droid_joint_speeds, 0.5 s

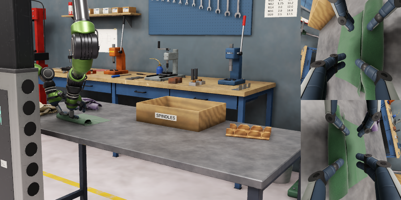R joints -56 -37 105 10 -52 38, 238 -45 54, 66 37 -65, 72 -6 69, 29, tips 0 -26 147, 12 20 147, -12 20 147. L joints -35 -33 103 18 -60 4, 269 43 48, 59 -48 -65, -72 7 -69, 22, tips 0 19 145, 12 -20 147, -12 -20 147. Torso joints 839. Base. Camera -1076 -1496 458, 79 59 -17, 60 -80 0

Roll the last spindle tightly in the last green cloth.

[0.24, 0.03, 0.00, 0.07, -0.08, -0.25, 0.80, 0.000, 0.015, -0.005, 0.000, 0.000, 0.000, 0.000, 0.000, 0.000, 0.00, 0.00, 0.00, 0.00, 0.00, 0.00, 0.79, 0.000, 0.002, 0.002, 0.000, 0.000, 0.000, 0.000, 0.000, 0.000, 0.000, 0.000, 0.000, 0.000]
